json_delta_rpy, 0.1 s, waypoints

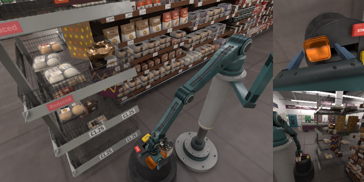R 381 336 415, 0 0 -100, 70 -71 0, 104. Camera 360 768 1363, 17 -75 -64, -98 -18 -6

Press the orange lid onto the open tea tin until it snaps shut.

{"arm": {"position": {"x": 0.1, "y": 0.1, "z": 0.1}, "grip": 0.58}}
